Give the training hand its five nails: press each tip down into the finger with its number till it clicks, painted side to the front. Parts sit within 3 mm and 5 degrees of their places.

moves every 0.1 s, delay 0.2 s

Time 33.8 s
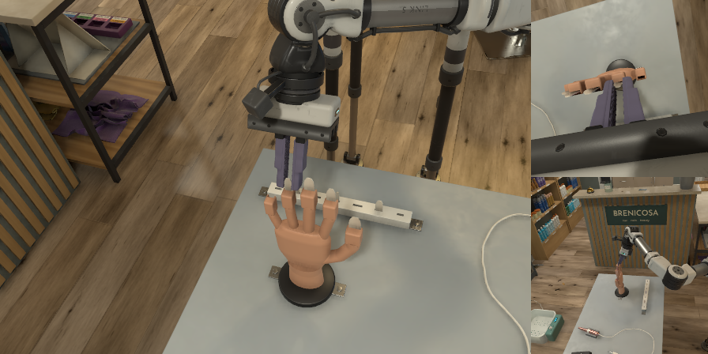C549 R496637361487592463406500534010e586603413

R500501499503500499510
R500500500502500499505
hold
hold
R501500501
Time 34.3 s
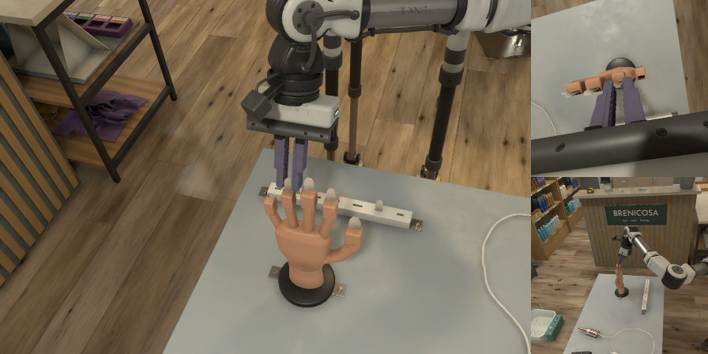C549 R496637361488593465406501534018e585602413

R504499509
R507498520
R511502530501500500500
R515509536501500500505
R518517538
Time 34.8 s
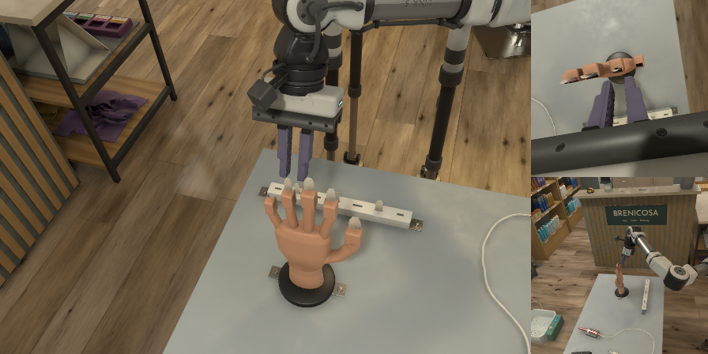C549 R499637369488593465406501534015e590602416

R519524538501500500500e527515514
R518529535
R517533532
R516536529501500500500
R515538526502500500500
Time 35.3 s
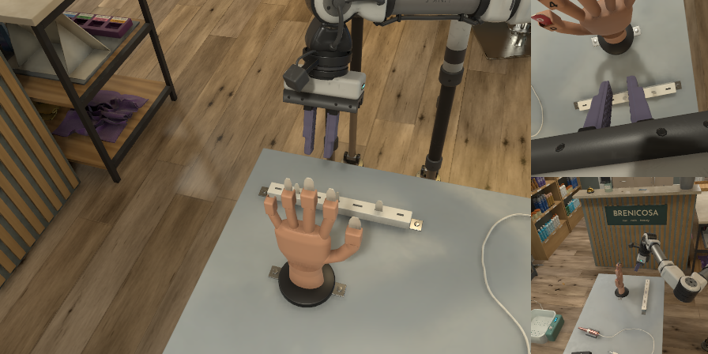C549 R509648386488593465406500534020e602607421

R513541522
R510544518e513525510
R507544512
R505541507
R503532504
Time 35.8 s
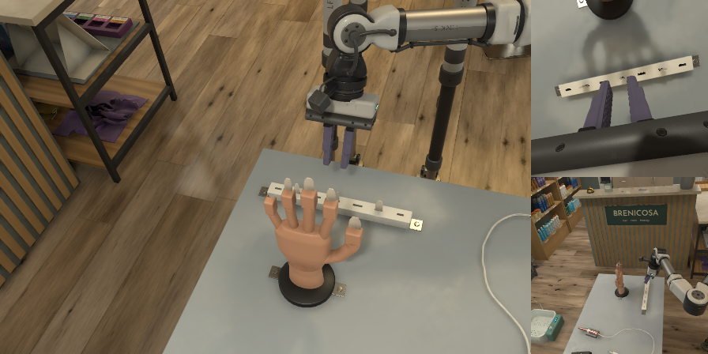C549 R516672399488594467406500534020e613621429

R501523501501500500500
R500512500
R500504499
hold
hold
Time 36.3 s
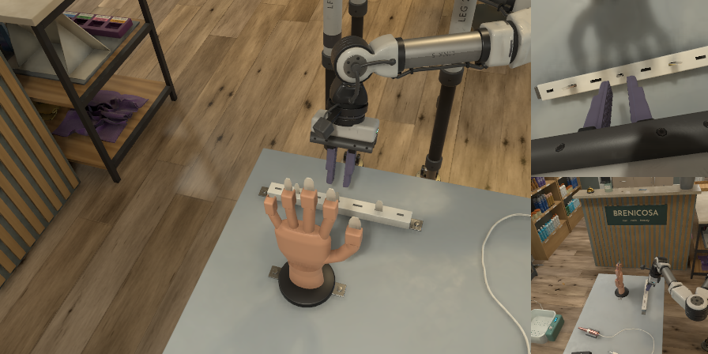C549 R517683400488594468406500534020e613626429

R500509498
R499518497
R499520497500500499500e497513498
R499516497
R499509498
hold
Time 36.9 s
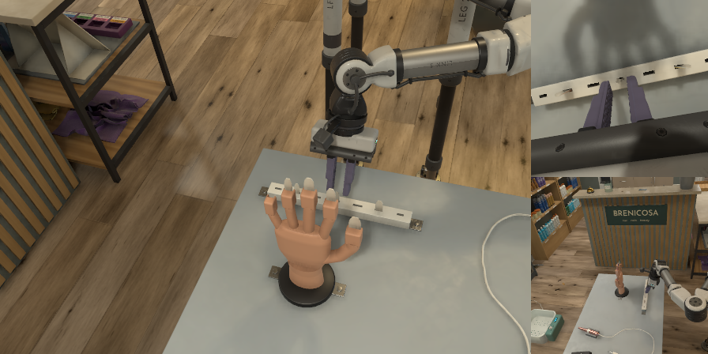C549 R517689398488594468406500534020e612629429

hold
R500499500500500500480
hold
hold
hold
hold
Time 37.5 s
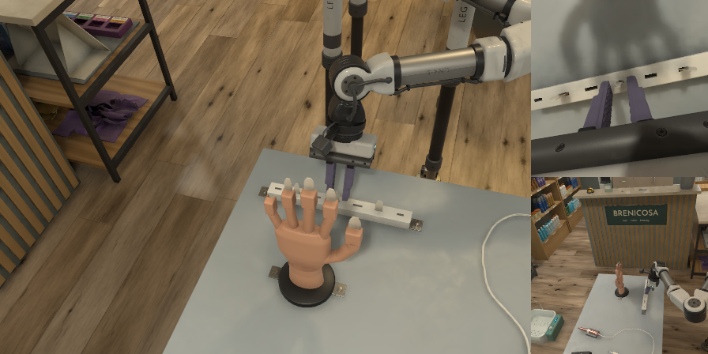C549 R516691398489594468406500534009e612630429

hold
R500499500
R500490500
R500479500
R498467498
R494458495499500500500
